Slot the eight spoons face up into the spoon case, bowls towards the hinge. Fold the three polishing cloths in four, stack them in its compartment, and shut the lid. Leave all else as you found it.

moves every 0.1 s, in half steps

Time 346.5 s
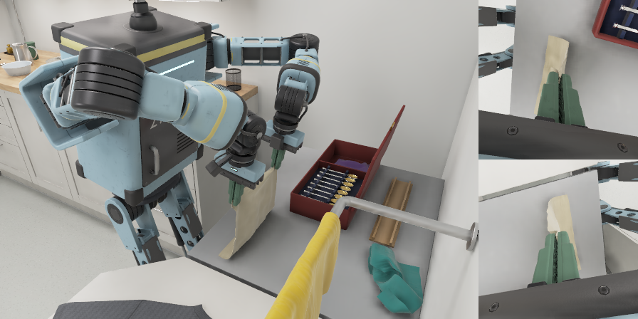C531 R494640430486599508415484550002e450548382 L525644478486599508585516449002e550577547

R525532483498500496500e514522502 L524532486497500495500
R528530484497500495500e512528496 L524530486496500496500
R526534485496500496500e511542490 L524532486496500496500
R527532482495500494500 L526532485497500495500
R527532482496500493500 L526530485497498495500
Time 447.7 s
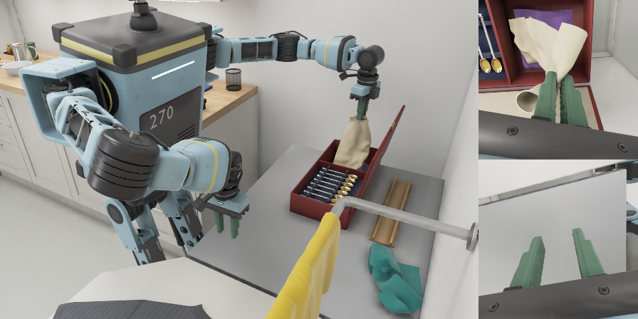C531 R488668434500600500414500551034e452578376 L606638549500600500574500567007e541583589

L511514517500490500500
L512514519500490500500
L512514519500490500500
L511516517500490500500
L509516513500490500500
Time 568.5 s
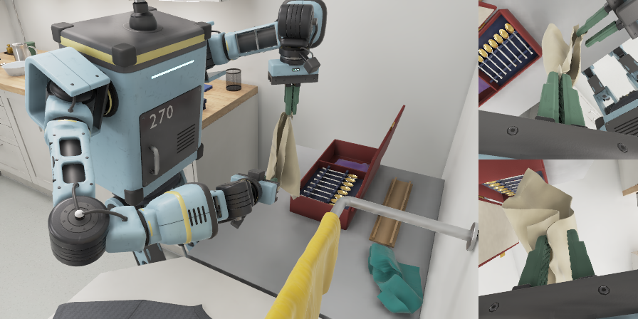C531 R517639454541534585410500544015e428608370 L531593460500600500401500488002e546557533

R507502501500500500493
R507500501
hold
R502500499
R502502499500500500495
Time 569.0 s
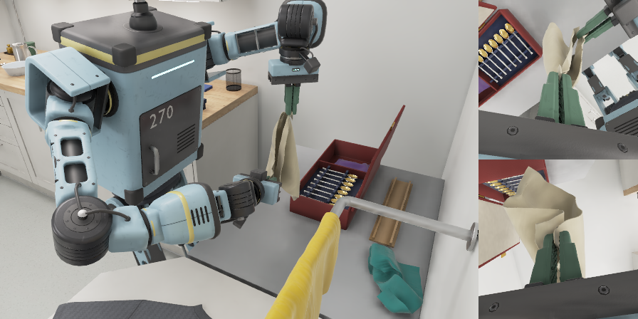C531 R519639454541534585410500544006e429609371 L531593460500600500401500488002e546557533

hold
R500500500
hold
hold
hold
hold
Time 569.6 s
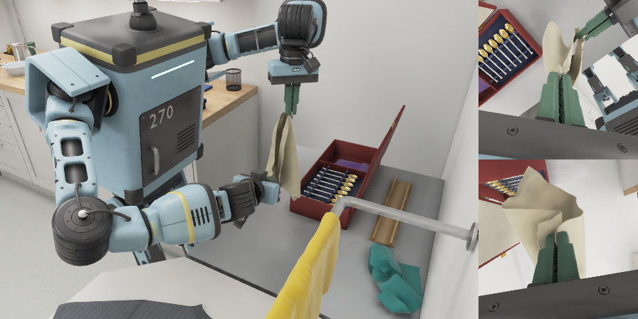C531 R519639454541534585410500544002e429609371 L531593460500600500401500488002e546557533

R497500499 L500500500500496500500
R496500497498500501500 L500500500500492500500
R493500495496502502500 L498500501500488500500
R492498493496502502500 L498500501500484500500
R489498492496502502500 L496500502500480500500
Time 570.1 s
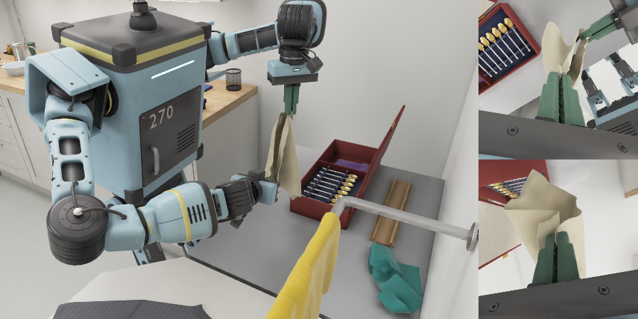C531 R517639453542536583410500545002e428607370 L530593460500600500403500477002e546557533

R487500493495502503500 L496500502500476500500
R487500491495504503500 L496500502502472499500
R486498489495504503500e489474487 L496502502502470499500
R483500488495502503500 L496502502500470500500
R486500489495502503500 L496500502500470500500
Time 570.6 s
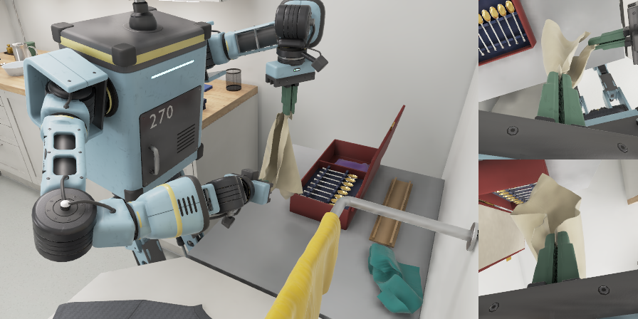C531 R513639450543542580412500547002e425602367 L529593460500600500413500451002e546556533

R487500491496504504500 L496500502500470500500
R484498490493504504500 L496500502500470500500
R484498490493502504500 L496500502500470500500e498490505
R486500489495502503500 L496500502500470500500
R486500489495504503500 L495502503500472500500
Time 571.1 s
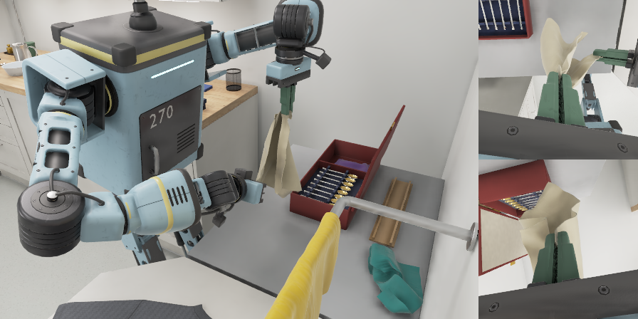C531 R509638448544547577413500550002e422596364 L528593461500600500428500430002e545555534

R484498490494504505500 L496504504500472500500
R483494488490502507500 L495506507499470498500
R482494491487500506500 L494508510499470498500
R482494491486500507500e501458493 L493510513500472500500
R479492490487500509500e502456495 L492512515501472502500
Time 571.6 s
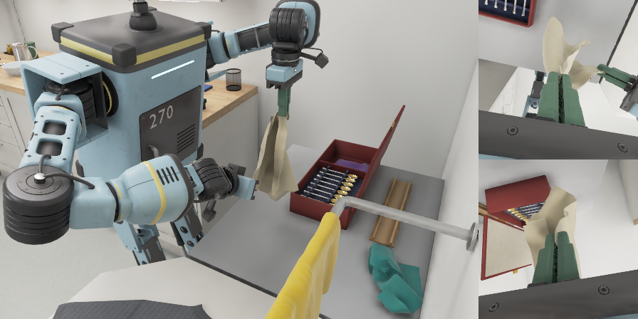C531 R504637445542557571414500551002e420587362 L527595463500600500450500413002e546555536

R479490490485500510500 L490512516502472499500
R481490489485500510500 L490512516502470499500e501492515
R479492490485500510500 L490514516500470500500
R479492490485500510500 L490514516500472500500
R481490489485500510500 L493512517500472500500
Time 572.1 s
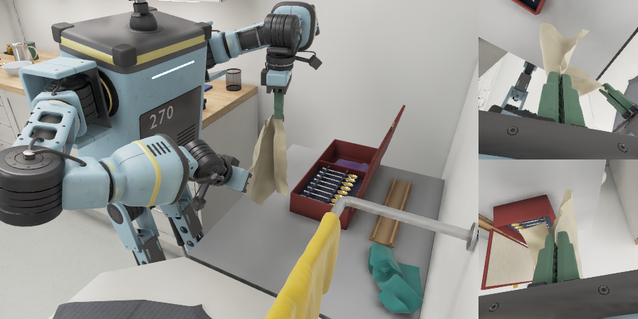C531 R498635442536571560414500551002e420578361 L524599468500600500479500402002e546554540

R481490489485500510500 L492514515500472500500
R479490490485500510500 L490514516500472500500
R479490490485500510500 L490514516500470500500
R479490490485500510500e504468503 L490514516500470500500
R479490490485500510500 L490514516501472502500
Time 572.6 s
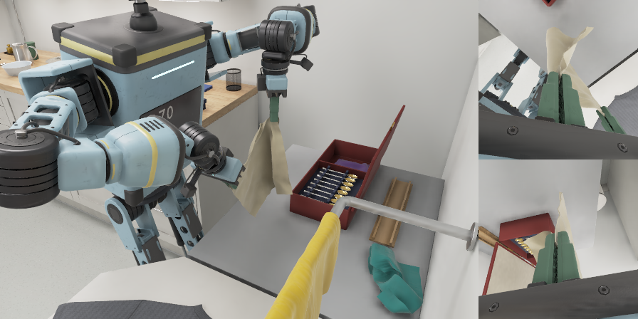C531 R493632439529582549414500552002e420570362 L521603472500600500507500400002e547555544

R481490494485498510500 L492516515503472501500
R482490496486498512500 L490518516503472501500e499496512
R485492496486500512500 L488520517503472501500
R485492501488500513500 L488522517504472503500
R484494504489498514500 L488526517504472504500
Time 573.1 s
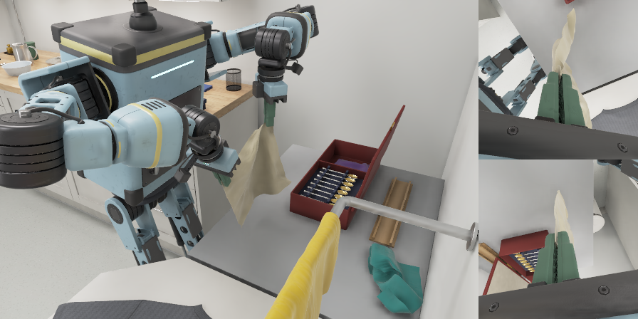C531 R488630438519590538414497551002e423564363 L518609477498600502533503406002e547555547

R487492504488498513500 L487526515505474502500
R488492504487498513500 L487526515505474502500
R487492504487498513500 L486528516504474504500
R487492504489500514500 L487528515504472504500
R487492504489500514500 L487526515505472502500
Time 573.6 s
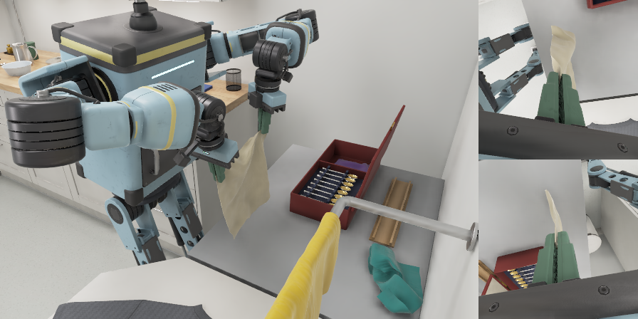C531 R484627439506596527414491550002e430558367 L515616481494600506556509418002e548559548

R487492504489498514500 L487526515505474502500
R487492504488498513500 L487526515504474504500
R487492504488498513500 L486526516504474504500e502506508
R485492505489498514500 L487526515504474503500
R485492505489500514500e523476520 L487526515505474502500
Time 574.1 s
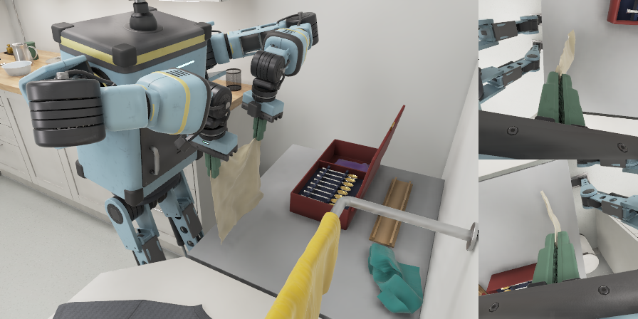C531 R480625440495598517414487550002e437553371 L511623485489599508573513433002e549561550

R488492504490500512500 L487524513505476502500
R490492503492498511500 L490520512504478503500
R490496503494498510500 L492518511504482503500
R495496503495500507500 L495512507503488501500
R496498502496500504500 L497506504501492502500
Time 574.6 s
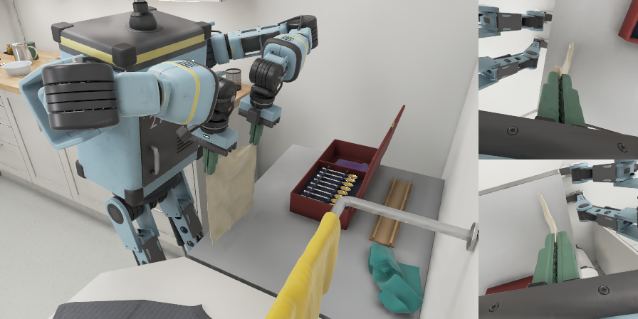C531 R478624441486598510415483550002e442549375 L509628488486599509584517448002e549564551

L498502501
hold
hold
hold
hold
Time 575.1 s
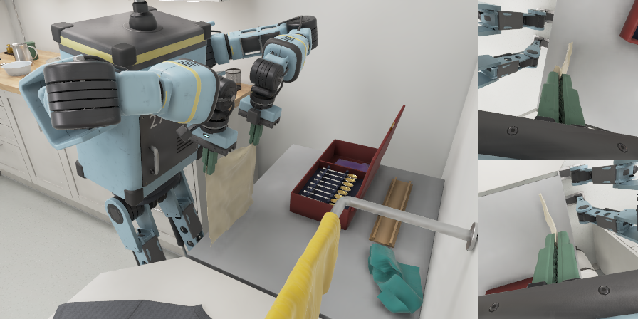C531 R477624441485598509415482550002e442549376 L508629488485598509584518450002e549564552

hold
hold
hold
hold
hold
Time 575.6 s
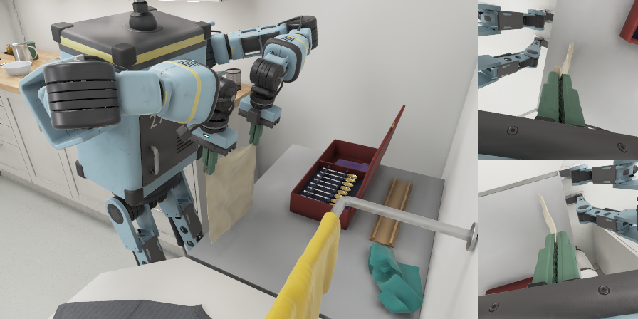C531 R477624441485598509415482550002e442549376 L508629488485598509584518449002e549564552

hold
hold
R502502499 L502504499
R505506497 L505506497
R508512494 L509510496
R510518493 L513512494
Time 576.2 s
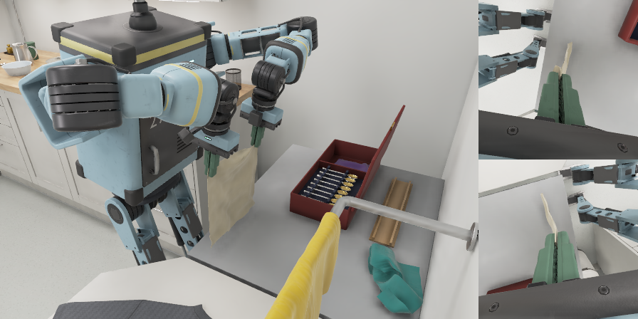C531 R479625440485598509416482551002e443550376 L510630487485598509584518449002e549565552

R512522492 L516516492
R515524490 L519518488
R519524488 L521520487
R521524487 L522522487
R522524487 L524522486
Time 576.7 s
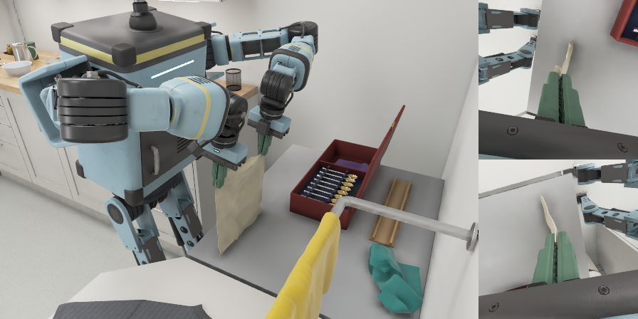C531 R484632437485598509415482550002e445554375 L515636484485598509584518450002e550568550

R524524486 L526522485
R527524482e511510504 L526524485
R527524482 L526524485499500498500
R527524482499500498500 L526524485e501506488
R527526482 L526524485499500498500
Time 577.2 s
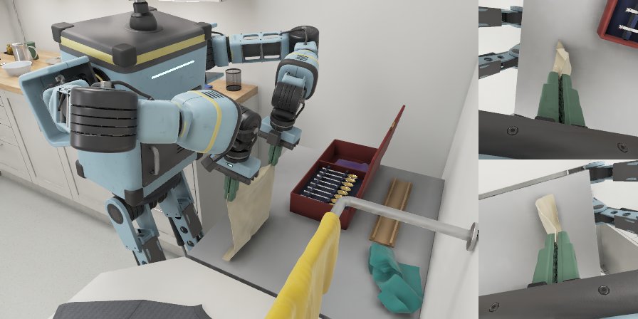C531 R490638433485598509415483550002e448558376 L522642480485598509584517449002e550571548

R527526482499500498500 L526526485498500496500
R528528484498500496500 L523528484497500495500
R526530485497500495500 L523532484497500495500
R526532485497500495500 L526532485497500495500
R527534482496500496500 L524532486497500495500
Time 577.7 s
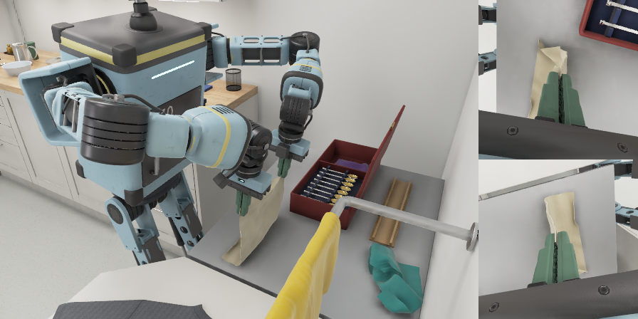C531 R498646428488599507415486551002e451563376 L529650476489599507585513449002e550576545

R527534482496500496500e513512509 L524532486496500496500
R526534485497500495500 L526532485496500496500
R526532485497500495500 L526530485497498495500
R526534485497500495500 L524532486497500495500
R528532484497500495500 L524532486497500495500
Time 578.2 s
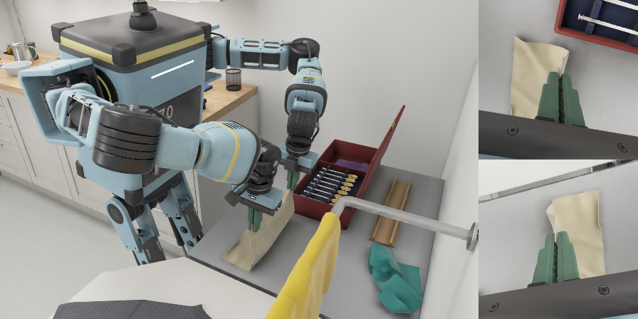C531 R505656424493600504414492551002e454568378 L536659472493600504586508449002e550580542

R528532484497500495500 L526532485497500495500
R526532485497500495500 L526532485496500496500
R525532483497500495500 L524532486496500496500e498510487
R525532483496500496500 L523530484497500495500
R524530486496500496500 L520524486497500495500
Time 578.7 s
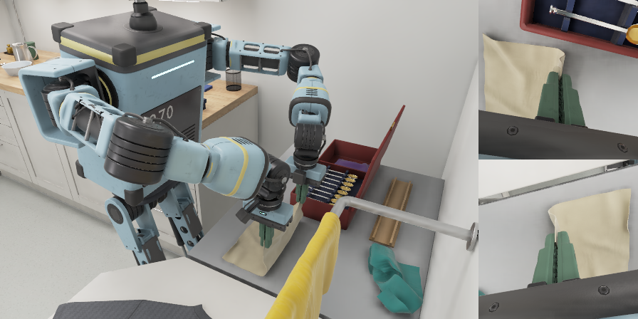C531 R513665420497600501414497551002e457574380 L543667468498600501586503449002e549584538

R521524487497502495500e511510508 L518522491
R513516491 L513516494498500496500
R509510496499500498500 L508510494
R504506498
hold
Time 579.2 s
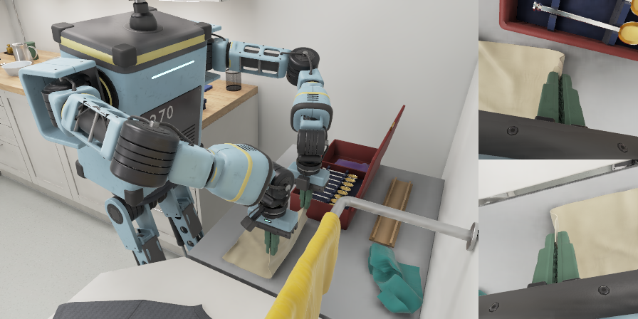C531 R516669418500600500414500551002e459577382 L546671466500600500586500449002e549587536

hold
hold
R498498501 L498500501
R495498503 L495498503
R487498506 L489498505
R482498509 L486496507
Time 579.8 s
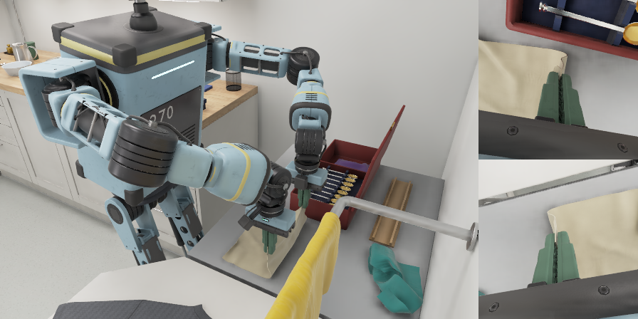C531 R514669419500600500414500551002e459576381 L544671467500600500586500449002e549586537

R478500513 L480496510
R472502516 L479498513
R469504518 L476504514
R467508519 L473506513
R467512519e496496497 L471510514
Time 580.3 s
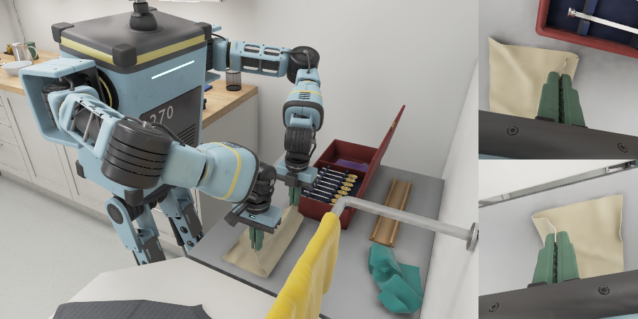C531 R506670423500600500414500551002e456576379 L538671470500600500586500449002e549586539

R466516521 L470512517
R466516521 L470514517
R466518521 L472516516
R470518517 L476516514
R474522515 L479518513
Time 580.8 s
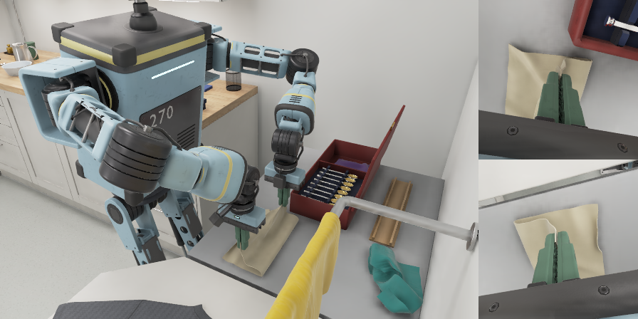C531 R498674428500600500414500551002e456577379 L531675474500600500586500449002e549589541

R478524513 L480520510e499506498
R481524512 L482522509
R482522509 L484520508
R482524509 L485522510
R485522510 L487522509
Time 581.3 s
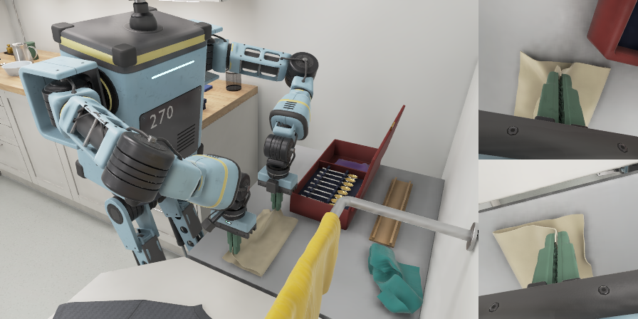C531 R492682431500600500414500551002e456581379 L526682477500600500586500449002e549592541

R485522510 L487520506
R488520508e492526497 L487516506
R491516504e488530495 L491516504
R493514504 L495514503
R493516504 L495514503
